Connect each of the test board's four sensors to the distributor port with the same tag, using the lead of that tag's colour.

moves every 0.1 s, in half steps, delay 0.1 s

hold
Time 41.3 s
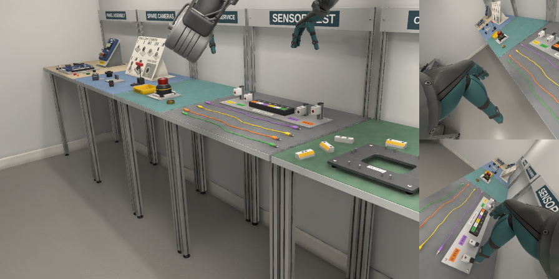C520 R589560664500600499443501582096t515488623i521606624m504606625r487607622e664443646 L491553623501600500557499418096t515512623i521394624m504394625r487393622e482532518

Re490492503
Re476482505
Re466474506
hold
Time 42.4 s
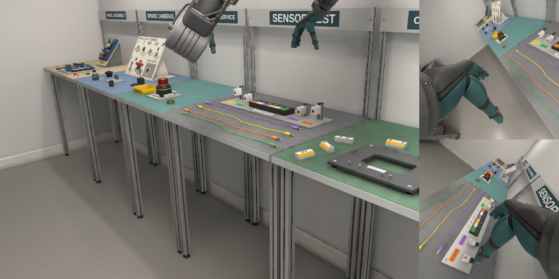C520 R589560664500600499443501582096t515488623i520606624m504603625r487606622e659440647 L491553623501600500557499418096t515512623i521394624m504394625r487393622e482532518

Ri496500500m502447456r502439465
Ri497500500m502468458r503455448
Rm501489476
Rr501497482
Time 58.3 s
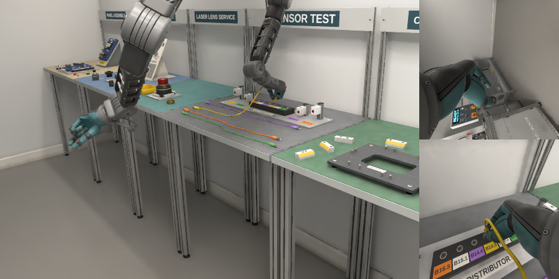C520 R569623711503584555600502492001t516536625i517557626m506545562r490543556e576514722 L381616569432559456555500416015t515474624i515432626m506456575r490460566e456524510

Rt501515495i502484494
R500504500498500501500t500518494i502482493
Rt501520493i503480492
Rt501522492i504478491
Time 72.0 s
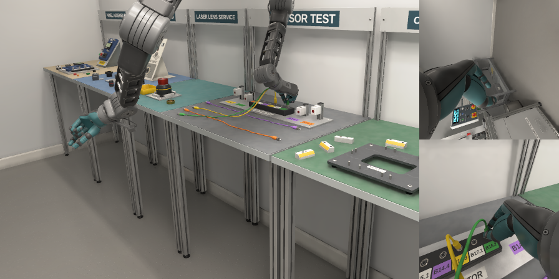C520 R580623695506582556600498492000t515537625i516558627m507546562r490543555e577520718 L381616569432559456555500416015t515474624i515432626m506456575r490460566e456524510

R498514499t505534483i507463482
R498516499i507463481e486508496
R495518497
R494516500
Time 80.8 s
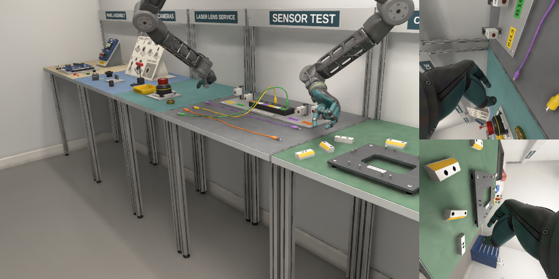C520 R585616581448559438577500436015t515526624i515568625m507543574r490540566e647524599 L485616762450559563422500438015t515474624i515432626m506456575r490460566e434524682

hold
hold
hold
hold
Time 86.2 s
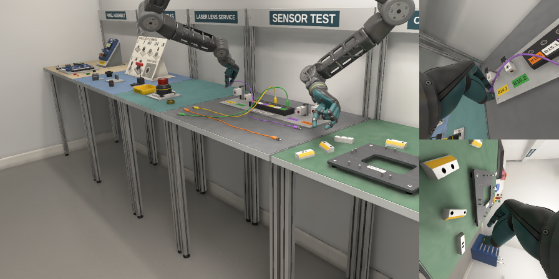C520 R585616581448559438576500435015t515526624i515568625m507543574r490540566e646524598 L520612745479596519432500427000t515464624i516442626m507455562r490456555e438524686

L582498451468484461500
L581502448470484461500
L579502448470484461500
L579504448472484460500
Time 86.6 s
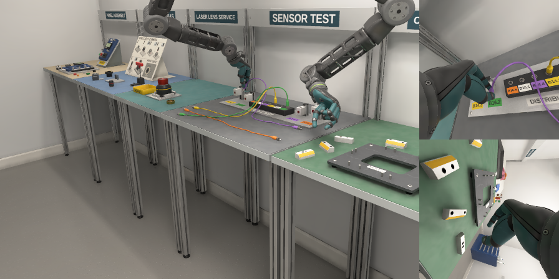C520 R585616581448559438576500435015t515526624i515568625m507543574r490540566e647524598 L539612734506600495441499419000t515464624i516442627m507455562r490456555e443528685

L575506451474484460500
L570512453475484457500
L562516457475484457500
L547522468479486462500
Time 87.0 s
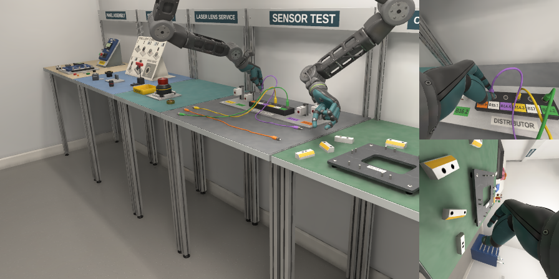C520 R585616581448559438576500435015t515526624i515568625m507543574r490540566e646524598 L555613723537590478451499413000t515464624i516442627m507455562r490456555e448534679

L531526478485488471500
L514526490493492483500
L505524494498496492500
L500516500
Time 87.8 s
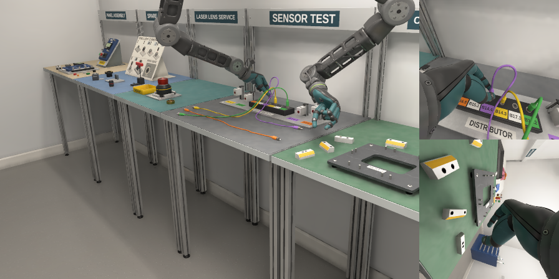C520 R585616581448559438576500435015t515526624i515568625m507543574r490540566e646524598 L562619719554580474458499409000t515464624i516442627m507455562r490456555e454538674

hold
L500502500502500501500
L501506502507502502500
L501508504509500504500
L501508504507500504500
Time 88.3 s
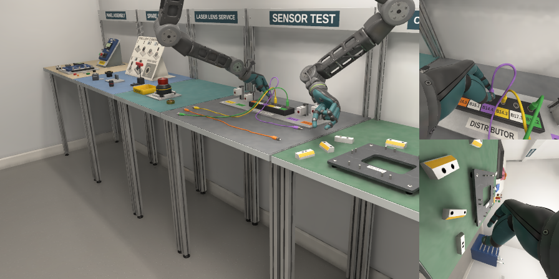C520 R585616581448559438576500435015t515526624i515568625m507543574r490540566e647524598 L562620719553581476457502410000t515464624i516442627m507455562r490456555e454539674

L502510499
L501510502
L499510502
L498510499
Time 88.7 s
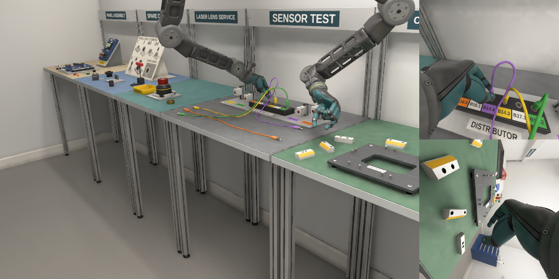C520 R585616581448559438576500435015t515526624i515568625m507543574r490540566e646524598 L562622720552582478457503410000t515464624i516442627m507455562r490456555e456540672

L497510497
L497510497i503515495
Lt502485495i503517494
Lt502483494i503520492
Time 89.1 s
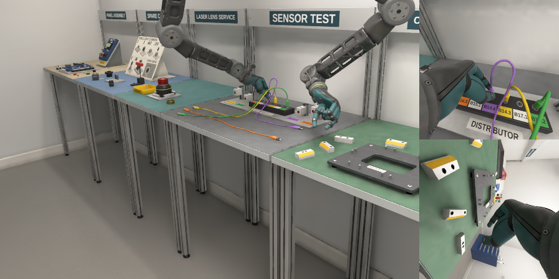C520 R585616581448559438576500435015t515526624i515568625m507543574r490540566e646524598 L562623720553582478457503410000t515464624i516442627m507455562r490456555e456540672

Lt502480493i503522491
Lt502478491i504523490
Lt502476490i504525489
Lt503476490i500525488
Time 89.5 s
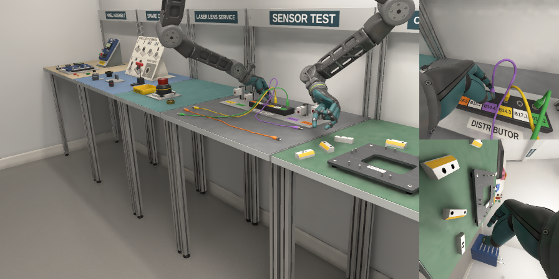C520 R585616581448559438576500435015t515526624i515568625m507543574r490540566e646524598 L562624720552582478457503410000t514463624i520443627m507455562r490456555e457540672

Lt505477491
Lt506477491i504525489
hold
hold
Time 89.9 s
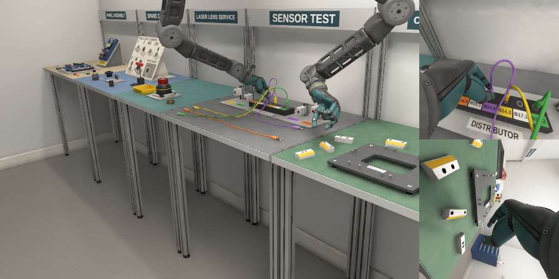C520 R585616581448559438576500435015t515526624i515568625m507543574r490540566e646524598 L562623720552582478457503410000t515464624i517443626m507455562r490456555e457540672

hold
hold
hold
hold
hold
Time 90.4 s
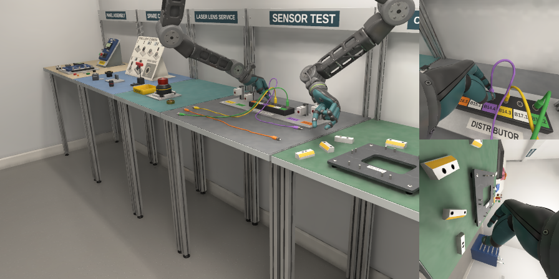C520 R585616581448559438576500435015t515526624i515568625m507543574r490540566e646524598 L562623720552582478457503410000t516464624i517443626m507455562r490456555e457540672

hold
hold
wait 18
Lt505475490i504523490
hold
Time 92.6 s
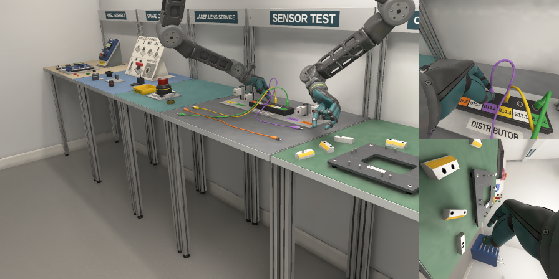C520 R585616581448559438576500435015t515526624i515568625m507543574r490540566e646524598 L562623720553582478457504410000t515464624i516443626m507455562r490456555e457540672

hold
hold
L498510492t504471487i505527488
L497518490t505467484i506531485
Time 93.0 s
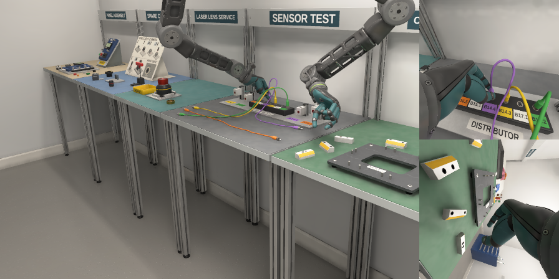C520 R585616581448559438576500435015t515526624i515568625m507543574r490540566e646524598 L562623720553582478457504410000t516464625i516443626m507455562r490456555e457540672

L497520490t505466483i506532484
L495522489i506532483
L493520492t505468484i507534482
L491520492
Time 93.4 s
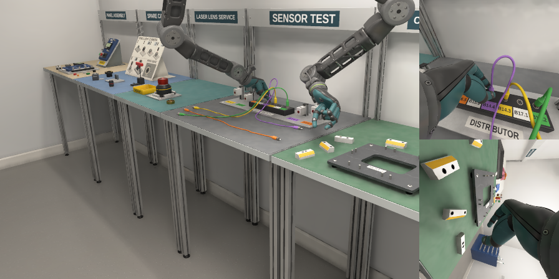C520 R585616581448559438576500435015t515526624i515568625m507543574r490540566e646524598 L562626719553582479457504410000t517462624i516442627m507455562r490456555e458541671

hold
Lt502469485i507535482
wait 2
L496506493
L498500494
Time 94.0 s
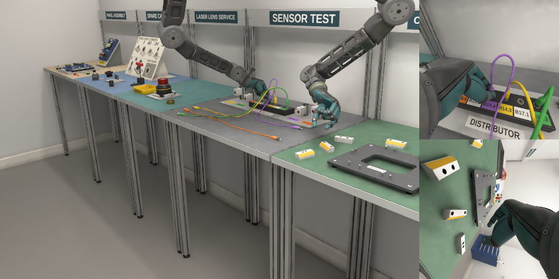C520 R585616581448559438576500435015t515526624i515568625m507543574r490540566e646524598 L562626719553582479457504410000t518462624i516442627m507455562r490456555e458541671

L501498496
L501494498
hold
hold
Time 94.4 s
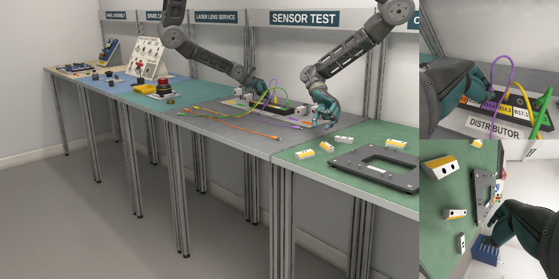C520 R585616581448559438576500435015t515526624i515568625m507543574r490540566e647524598 L562626719552583478457503410000t516462624i516442627m507455562r490456555e458541671

hold
L497502497t501484494i503519493
L496506495t500499500i500501500
L497504497t500502500i500498500
L497500497t500504500i500496500
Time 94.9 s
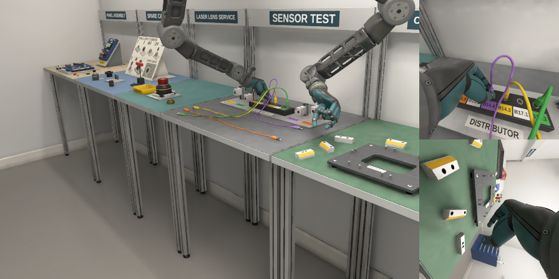C520 R585616581448559438576500435015t515526624i515568625m507543574r490540566e647524598 L562626719553582478457504410001t516463624i515440627m507455562r490456555e458541671

L499492498t499510500i499491499m500500502r500501502
L500484500t499510500i499490498m500501507r500501505
L488472508501500502500i500494498m500501505r500501505
L469462515504502507500i500499499m500501507r500501505e458480514
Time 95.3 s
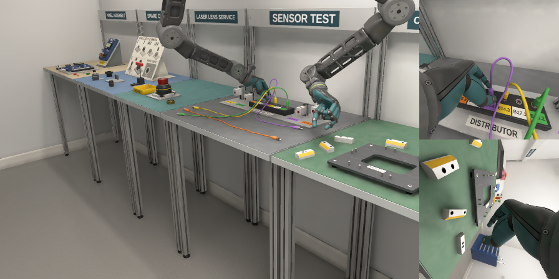C520 R585616581448559438576500435015t515526624i515568625m507543574r490540566e646524598 L562624719552583478457503410014t515473624i515430626m507456567r490458559e457541671

L437456520511508522500i500502500m500500505r500501505
L414456521519512536500m500500505r500502504
L401468516523514543500r500501503
L397482511524514545500i500501500
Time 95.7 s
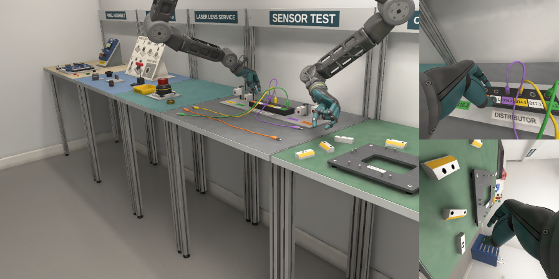C520 R585616581448559438576500435015t515526624i515568625m507543574r490540566e646524598 L547615723534593484451503413015t515474624i515431625m507457573r490459565e445535674

L397490511525516545500
L395496512527516544500
L392500508529514544500e452464499
L390502509531514541500
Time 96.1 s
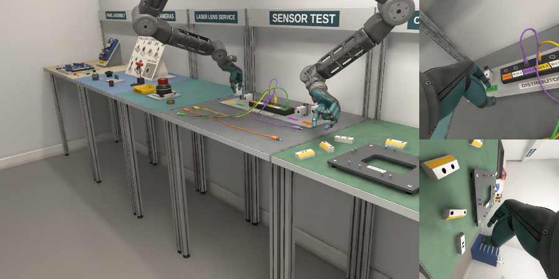C520 R585616581448559438576500435015t515526624i515568625m507543574r490540566e646524598 L523614726502600501441502419015t515474624i515432625m507457574r490459566e433527674

L388502509531516541500
L386502510531516541500
L382504511534516538500
L381508512536516538500
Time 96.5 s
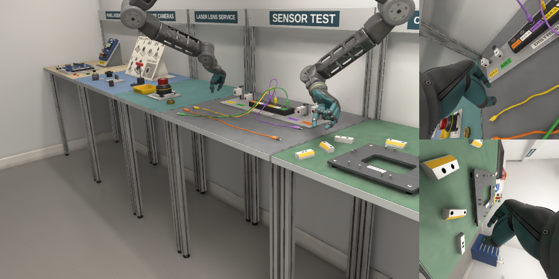C520 R585616581448559438576500435015t515526624i515568625m507543574r490540566e647524598 L498614729474593525432501427015t515474624i515432625m507457574r490459566e423519672

L384516511536516538500
L393528512535514536500e486492481
L410546512534514532500
L429560508531514527500
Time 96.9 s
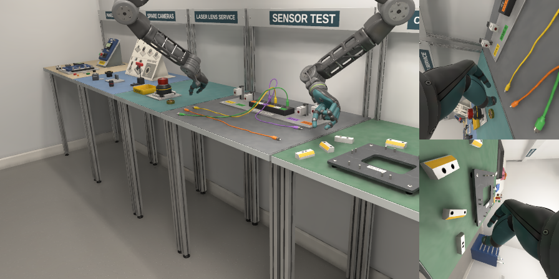C520 R585616581448559438576500435015t515526624i515568625m507543574r490540566e647524598 L473618733456574551424500435015t515474624i515432625m507457574r490459566e418515668

L463570500521510517500
L485568500511504509500
L499550502
L500530500501500502500
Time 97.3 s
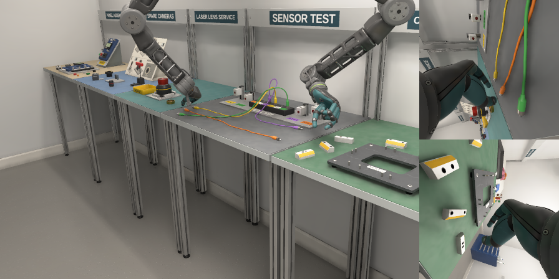C520 R585616581448559438576500435015t515526624i515568625m507543574r490540566e647524598 L466631734452561563420500440015t515474624i515432625m507457574r490459566e424524663

L500512500
hold
hold
hold
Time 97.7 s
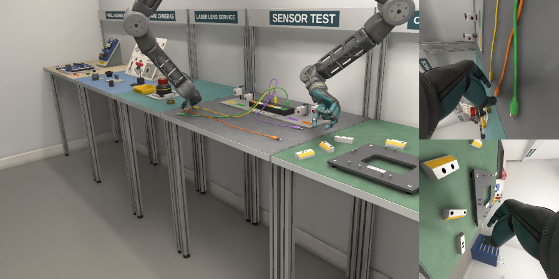C520 R585616581448559438576500435015t515526624i515568625m507543574r490540566e647524598 L466634734452561563420499440015t515474624i515432625m507457574r490459566e427527663

L499512502502500499500
L501522504502502499500
L502522501502502499500
L500516500
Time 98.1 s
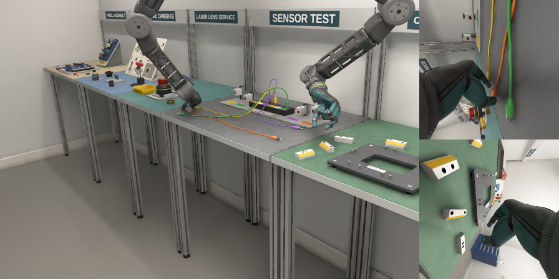C520 R585616581448559438576500435015t515526624i515568625m507543574r490540566e647524598 L466636734453560564420500440015t515474624i515432625m507457574r490459566e429528663

hold
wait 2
L500500500
Lt500496500i500505500
L500502500
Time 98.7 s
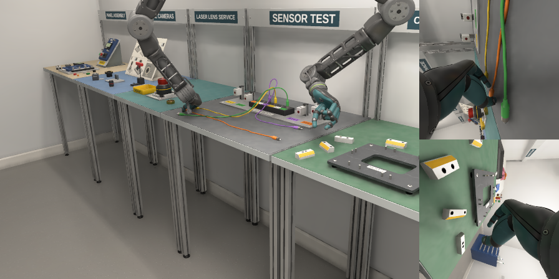C520 R585616581448559438576500435015t515526624i515568625m507543574r490540566e647524598 L466638734453560564420500440015t515475624i515432625m507457574r490459566e431530663

L499504498t500496500i500505500
L501504498t501496500i501505500
L499506498t501496500i501506500
Lt501496500i501507500
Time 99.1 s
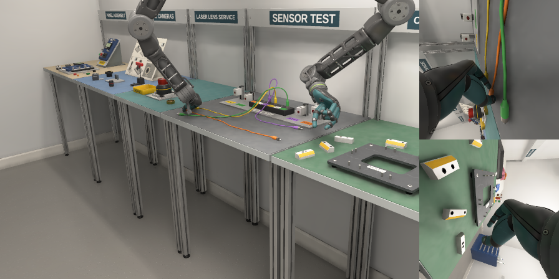C520 R585616581448559438576500435015t515526624i515568625m507543574r490540566e647524598 L466638734453560565420501440009t514470624i515436626m507457574r490459566e431530663

Lt501496500i501507499
Lt500496500i501508499
Lt500495500i501509499
Lt500495500i501509499
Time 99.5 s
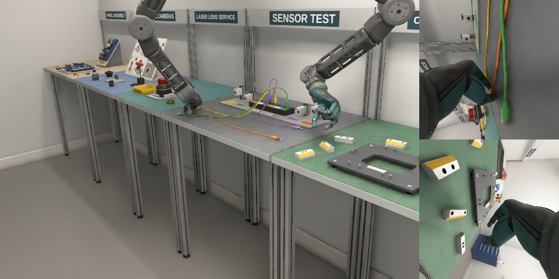C520 R585616581448559438576500435015t515526624i515568625m507543574r490540566e647524598 L466638735453560565420501441003t515466624i515439627m507457574r490459566e431530663

Lt501496499i502509497
Lt502488496i503517494m500500498r500500498
Lt503481492i505525489m500500497r500500497
Lt502479491i505527488m500500497r500500497
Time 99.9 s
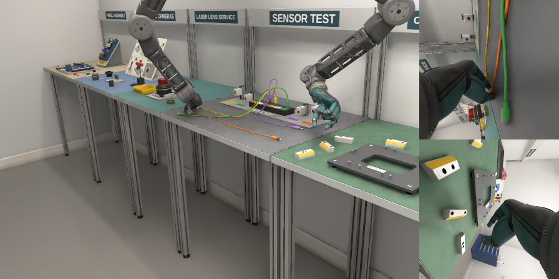C520 R585616581448559438576500435015t515526624i515568625m507543574r490540566e647524598 L466638735453560565420501441000t515464624i515441627m507457573r490459565e431530663

Lt502479492i505528488m500500497r500500497
Lm500500497r500500497
Lm500500497r500500497
L494502493m500500497r500500497
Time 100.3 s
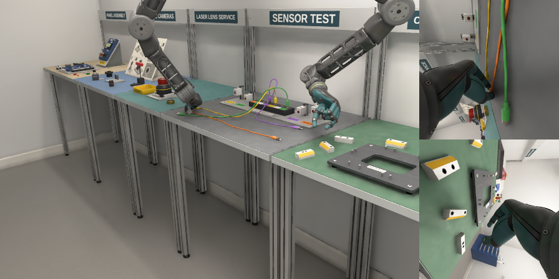C520 R585616581448559438576500435015t515526624i515568625m507543574r490540566e647524598 L466638735453560565420501441000t515462624i516442627m507456569r490459561e431530663

L494480495
L498450499m500500497r500499498
L506418505493496496500t502482493i503524490m500500497r500499498
L516404506485492490500t502488496i502517494e440432522
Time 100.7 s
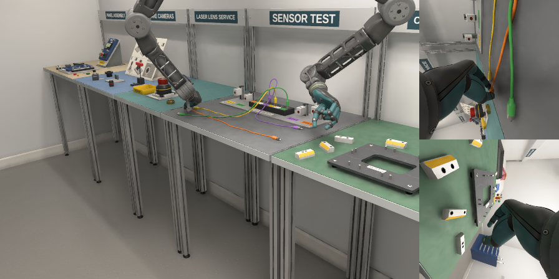C520 R585616581448559438576500435015t515526624i515568625m507543574r490540566e647524598 L466633734453560564420501440000t515463624i517443627m507456566r490459558e427527663

L537414504478488481500t502489496i501516494m500499498r500499499e454438530
L556432505472484477500t503486495i501517493e474456533
L574452504469482473500t503483494i502519493r499499499
L583466505468482470500t503484495i502516494
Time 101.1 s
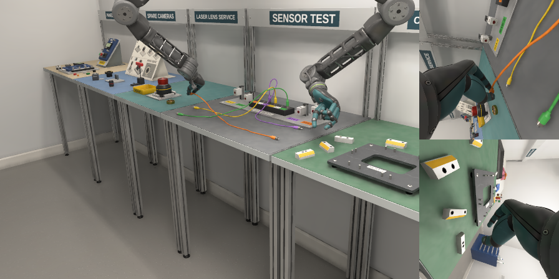C520 R585616581448559438576500435015t515526624i515568625m507543574r490540566e646524598 L473616735456574550425500434000t514465624i516444626m507455563r490458556e417515668

L591480505467480466500t503488496i502512496
L597490505467480464500
L601496504469480463500
L601498504470480461500
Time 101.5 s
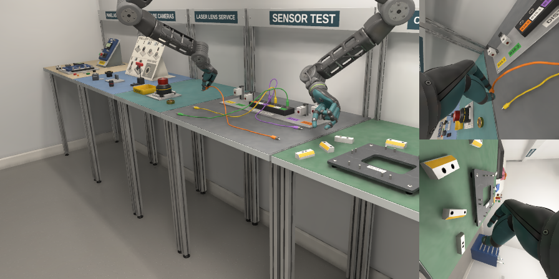C520 R585616581448559438576500435015t515526624i515568625m507543574r490540566e647524598 L492612735471592525435500424001t515465624i516443626m507455563r489457556e421517673

L599500503470480461500t502486496i503514495
L597500505472480460500i502514495e544530516
L599500503476480459500t502488496i502513495e545532512
L599500503477480457500t502486496i502514495
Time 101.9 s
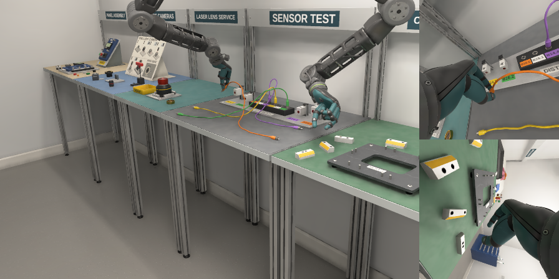C520 R585616581448559438576500435015t515526624i515568625m507543574r490540566e646524598 L515612735496600501447499415001t515465625i516443626m507455563r489457556e430524676

L594504502477480457500
L590506503479480456500
L586510502481478456500t502488496i502513496
L577516499483480457500
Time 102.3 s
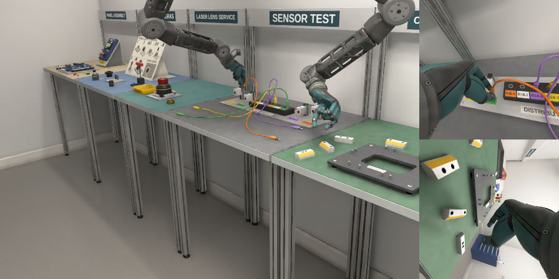C520 R585616581448559438576500435015t515526624i515568625m507543574r490540566e647524598 L536612735528595487460499408001t515465625i516443626m507455563r489457556e440531676

L556522500487482462500
L535524500491486467500t502487496i502515495
L516526499496492480500t501488496i501513495
L506524500500496492500
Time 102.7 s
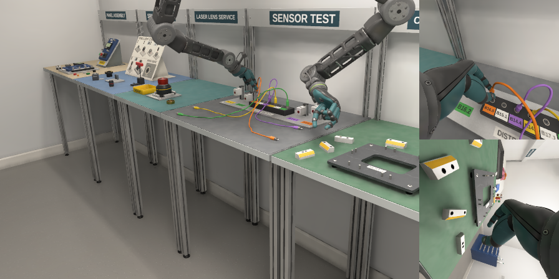C520 R585616581448559438576500435015t515526624i515568625m507543574r490540566e647524598 L550616734555582483472499404001t515465625i517443627m507455563r489457556e449537673

L500516500t502488496
L500508500
hold
hold
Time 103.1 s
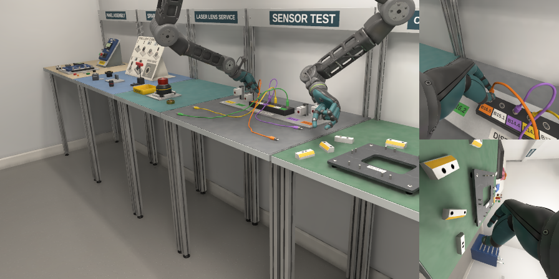C520 R585616581448559438576500435015t515526624i515568625m507543574r490540566e647524598 L551619735558579484474500404001t515465624i516443626m507455563r489457556e452538673

hold
hold
L501504502499500502500
L501508504
L502510506499500502500
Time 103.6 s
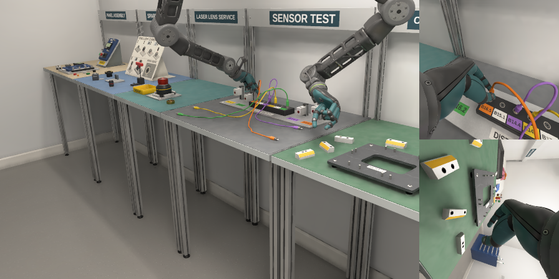C520 R585616581448559438576500435015t515526624i515568625m507543574r490540566e647524598 L551620735558580483474499404001t515465624i516443626m507455563r489457556e452538673

L501512502498500501500
L500512500
L498512501
L498512501
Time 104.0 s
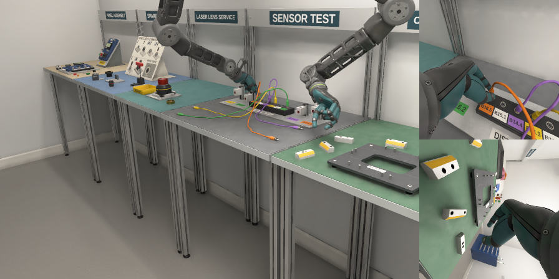C520 R585616581448559438576500435015t515526624i515568625m507543574r490540566e647524598 L551622735557580482474498404001t515465624i516443626m507455563r489457556e453538674

L500510500
L499512498
L497512497t501486496i502513496
Lt501483495i503515495
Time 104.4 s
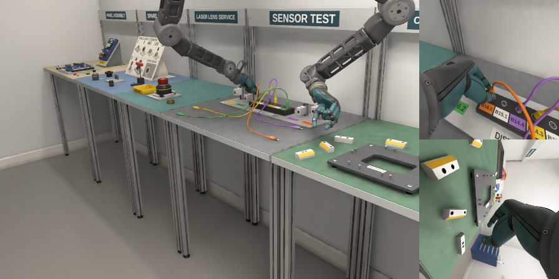C520 R585616581448559438576500435015t515526624i515568625m507543574r490540566e647524598 L551624735558580483474498404001t516465625i516444626m507455563r489457556e454538675

Lt500481493i503518493
Lt501480492i504521491
Lt501478491i504523490
Lt502476490i505525489
